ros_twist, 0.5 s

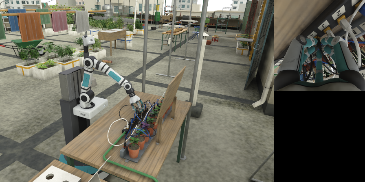R 602 60 72, 52 -5 -86, 85 -8 52, 28, tips 0 -22 146, 21 -7 147, 13 18 147, -13 17 147, -21 -7 147. Base. Camera 1231 -1438 983, -37 84 -40, 91 42 3

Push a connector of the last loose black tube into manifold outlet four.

twist: {linear: {x: 0.000, y: 0.000, z: 0.000}, angular: {x: 0.00, y: 0.00, z: 0.00}}
gripper: {position: 0.010}
thumb: {thumb_x: 0.000, thumb_y: 0.014, thumb_z: 0.001}
index: {index_x: -0.016, index_y: 0.005, index_z: 0.001}
middle: {middle_x: -0.010, middle_y: -0.012, middle_z: 0.000}
ring: {ring_x: 0.013, ring_y: -0.016, ring_z: 0.001}
little: {little_x: 0.019, little_y: 0.006, little_z: 0.001}
cmd_vel: {linear: {x: 0.000, y: 0.000}, angular: {z: 0.000}}
